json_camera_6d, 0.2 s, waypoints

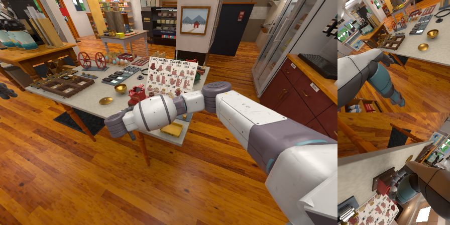R -205 -24 718, 46 -47 75, -83 8 56, 16, tips 22 40 153, 34 76 154, 8 76 154. L -601 -29 403, -1 72 70, 53 59 -60, 119, tips 22 14 151, 34 -130 154, 9 -130 154. Base. Head -22 44. Camera 594, 0 -72 -69
{"right": {"position": [-0.205, -0.024, 0.718], "rotation": [0.320, 0.878, 0.357, -0.828, 0.076, 0.555], "gripper": 0.016, "thumb": [0.022, 0.040, 0.153], "index": [0.034, 0.076, 0.154], "middle": [0.008, 0.076, 0.154]}, "left": {"position": [-0.601, -0.029, 0.403], "rotation": [0.847, -0.367, 0.386, 0.532, 0.593, -0.604], "gripper": 0.119, "thumb": [0.022, 0.014, 0.151], "index": [0.034, -0.130, 0.154], "middle": [0.009, -0.130, 0.154]}, "base": [0.000, 0.000, 0.000], "head": [-0.382, 0.767]}

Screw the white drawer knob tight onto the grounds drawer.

{"right": {"position": [-0.255, 0.007, 0.755], "rotation": [0.435, 0.798, 0.417, -0.805, 0.137, 0.577], "gripper": 0.001, "thumb": [0.023, 0.055, 0.148], "index": [0.033, 0.069, 0.152], "middle": [0.008, 0.067, 0.150]}, "left": {"position": [-0.601, -0.029, 0.403], "rotation": [0.847, -0.368, 0.384, 0.532, 0.593, -0.605], "gripper": 0.119, "thumb": [0.022, 0.013, 0.152], "index": [0.034, -0.130, 0.154], "middle": [0.009, -0.131, 0.154]}, "base": [0.000, 0.000, 0.000], "head": [-0.382, 0.767]}
